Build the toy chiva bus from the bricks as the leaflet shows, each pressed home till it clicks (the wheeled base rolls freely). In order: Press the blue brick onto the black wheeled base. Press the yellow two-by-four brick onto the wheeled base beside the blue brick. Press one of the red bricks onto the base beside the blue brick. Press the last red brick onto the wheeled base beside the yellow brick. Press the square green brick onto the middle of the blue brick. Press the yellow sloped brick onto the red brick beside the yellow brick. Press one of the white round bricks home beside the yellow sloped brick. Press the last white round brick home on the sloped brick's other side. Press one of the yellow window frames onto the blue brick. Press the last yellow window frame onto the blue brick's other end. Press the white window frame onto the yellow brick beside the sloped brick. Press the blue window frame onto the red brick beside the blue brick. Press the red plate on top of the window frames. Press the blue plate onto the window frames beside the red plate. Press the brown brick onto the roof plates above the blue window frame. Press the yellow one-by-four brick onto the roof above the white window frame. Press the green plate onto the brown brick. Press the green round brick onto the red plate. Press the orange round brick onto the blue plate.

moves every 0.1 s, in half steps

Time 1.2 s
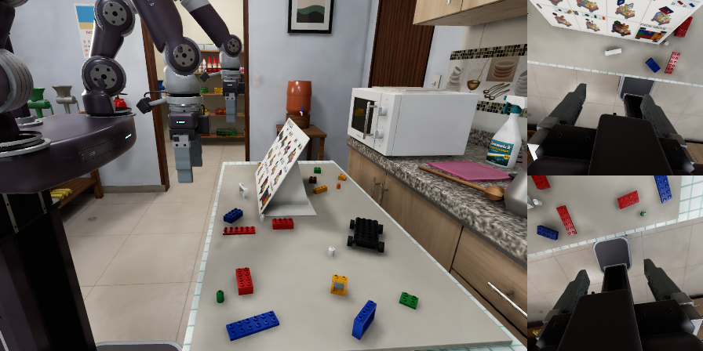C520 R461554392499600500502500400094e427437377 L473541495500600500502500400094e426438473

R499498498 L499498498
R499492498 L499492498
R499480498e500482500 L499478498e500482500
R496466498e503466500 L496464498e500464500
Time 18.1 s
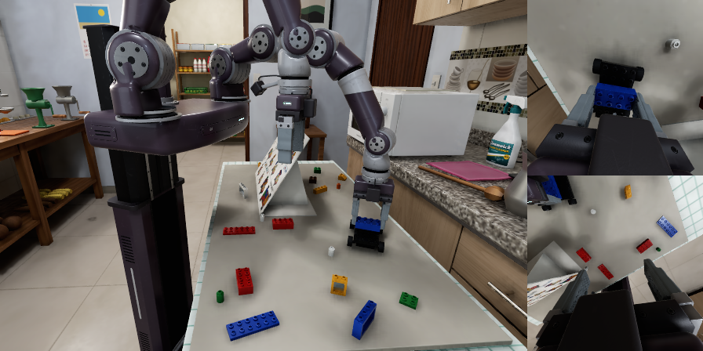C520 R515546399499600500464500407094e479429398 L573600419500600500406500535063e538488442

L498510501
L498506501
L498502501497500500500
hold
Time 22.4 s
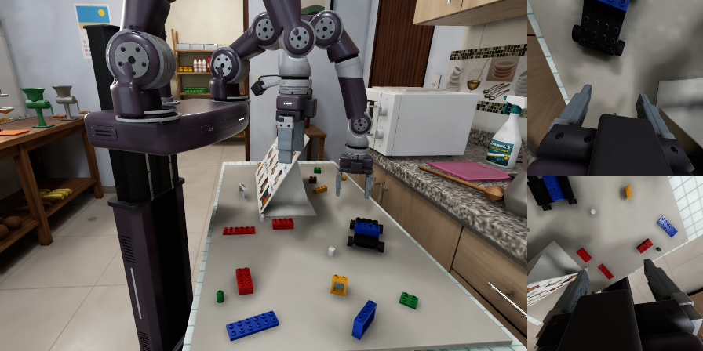C520 R515546399499600500464500407094e479429398 L572595455500600499403501523078e543474464

L483496615501490502500
L483498615503490500500
L481498612503490500500
L479496611502490499500
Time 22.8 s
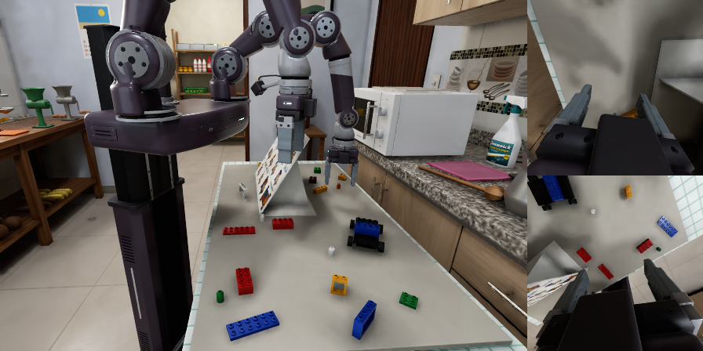C520 R515546399499600500464500407094e479429398 L568594482500600499401500515078e544471480

L478496612502490499500
L479498613503490500500
L479498613501490502500
L478498612501490502500
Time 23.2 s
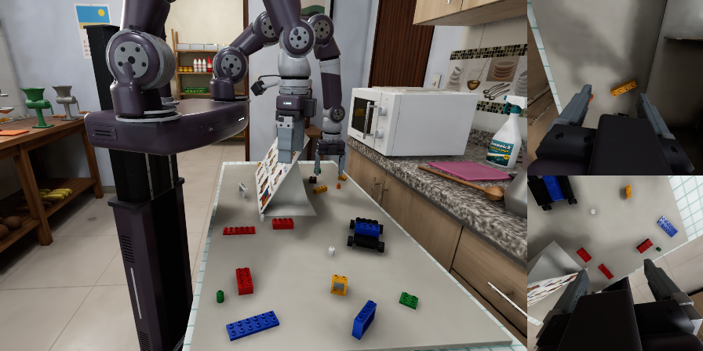C520 R515546399499600500464500407094e479429398 L563594506500600499400500507078e543470499

L479498613503490500500
L478498612503492500500
L478496612502492499500
L481496612502490499500
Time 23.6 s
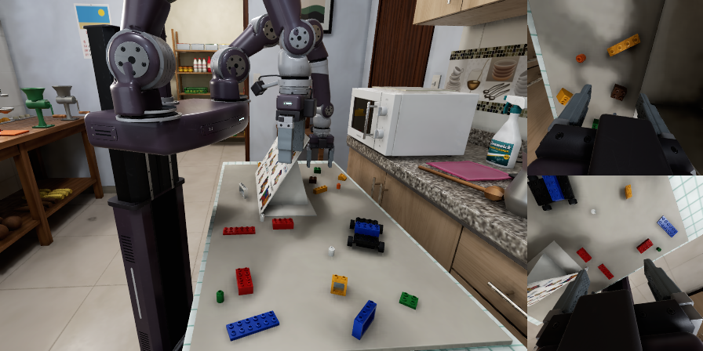C520 R515546399499600500464500407094e479429398 L559594526500600499400500502078e537471516

L479496613503490500500
L478498612501490502500
L479498613501490502500
L479498613503490500500
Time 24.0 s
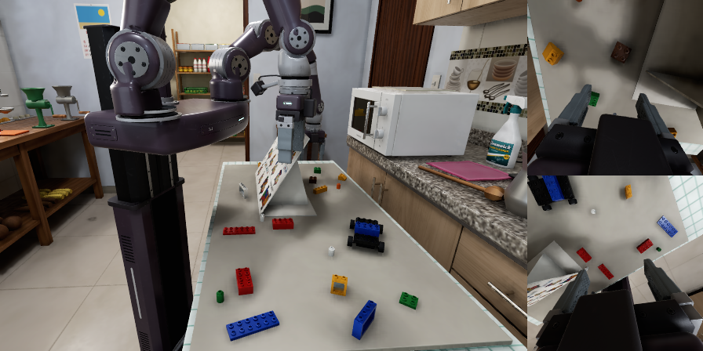C520 R515546399499600500464500407094e479429398 L554594553500600499400500493078e530474531

L479496613503490500500
L478496612502490499500
L474496610502490499500
L460498603503492500500
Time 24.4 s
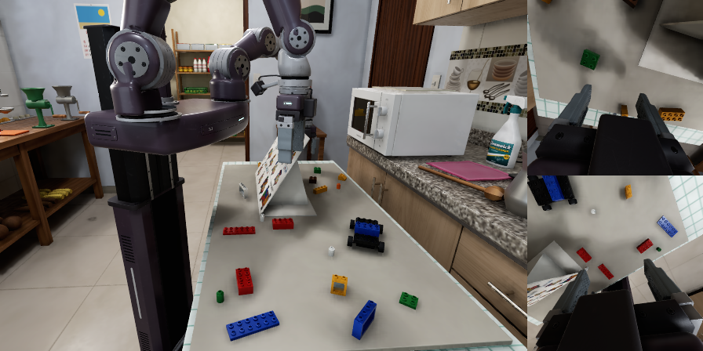C520 R515546399499600500464500407094e479429398 L549593576500600499401500486078e523479543

L443502589503494500500
L419508562503492500500
L397512534501490502500
L388514515501490502500
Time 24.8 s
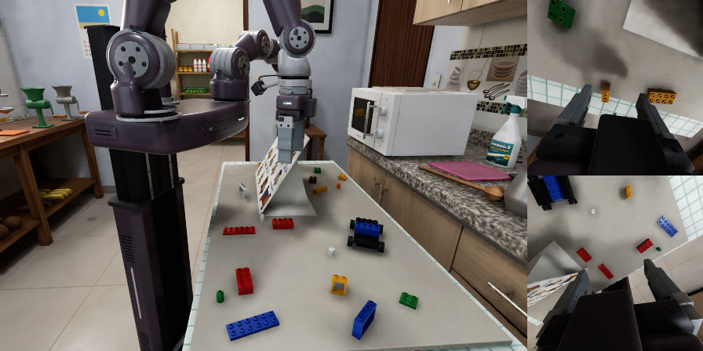C520 R515546399499600500464500407094e479429398 L531596588500600499402500480078e512482551

L385516507500490500500
L388518505500490500500
L392516504501490502500
L409512502501492502500
